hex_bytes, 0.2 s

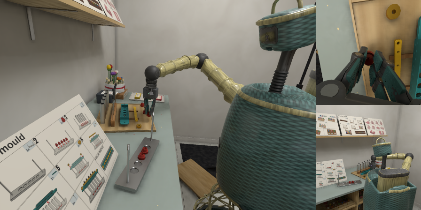R -21 397 960, -1 100 0, -97 -1 24, 17. Base. Camera 474, 3 35 94, 100 -8 0

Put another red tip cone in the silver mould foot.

8D67F46AC800800800E72800800800
